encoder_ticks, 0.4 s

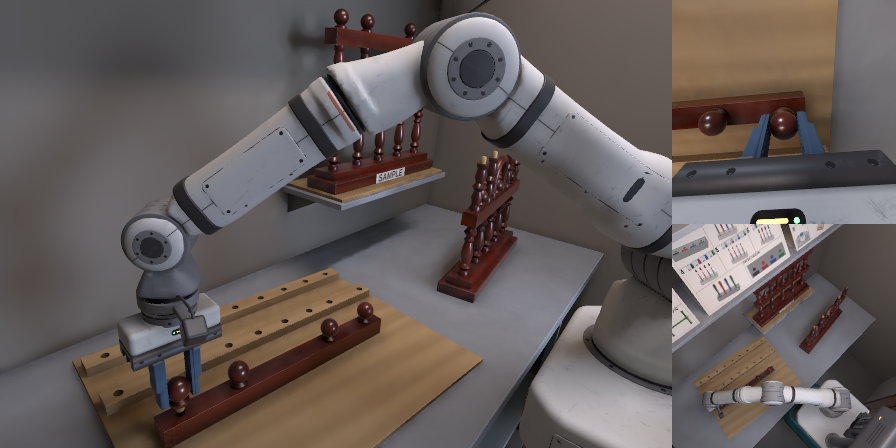R joints -45 53 74 0 53 52, 523 469 79, -1 0 -100, 12 99 0, 30. Torso joints 507. Base. Camera 94 684 494, 59 -72 -36, -76 -65 6
1533,2653,2894,2053,2646,2640,30,507,0,0,2048

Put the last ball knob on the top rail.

1533,2672,2894,2053,2626,2640,0,507,0,0,2048
